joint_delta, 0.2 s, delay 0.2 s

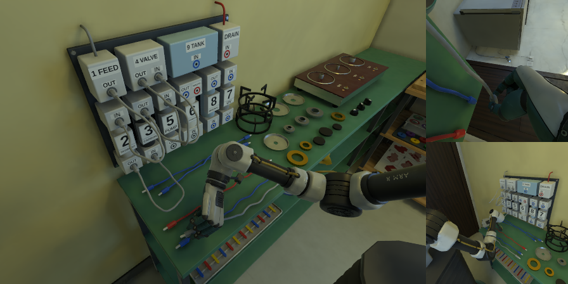R joints 18 21 94 79 -91 -130, 501 -175 869, 63 44 -64, -58 82 0, 4, tips 15 32 124, 16 58 126, 7 45 63, -10 42 57, -22 41 51. Torso joints 374. Base. Camera 388 119 1481, 15 -73 -67, -98 -21 1

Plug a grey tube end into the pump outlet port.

R414590603431760745497t502514496i502486496m500499500r500500500l500500500
